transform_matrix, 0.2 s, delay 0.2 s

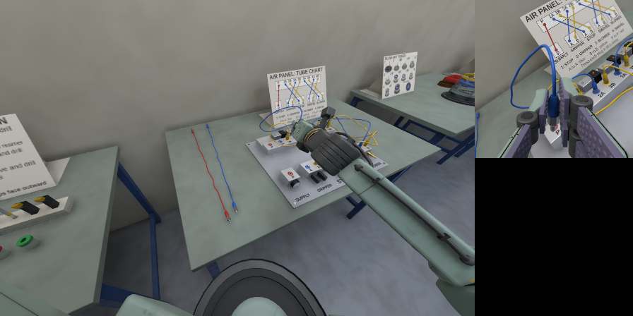R 758 -36 1052, 92 26 -30, 13 -92 -37, 11. Base. Camera 234 25 1354, 69 21 -69, 30 -95 0
matrix: 0.368 0.135 0.920 0.758 -0.303 -0.918 0.256 -0.036 0.879 -0.373 -0.297 1.052; gripper: 0.011
base: 0.000 0.000 0.000

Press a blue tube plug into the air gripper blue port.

matrix: 0.120 0.254 0.960 0.740 0.001 -0.967 0.256 -0.117 0.993 -0.030 -0.116 0.997; gripper: 0.000
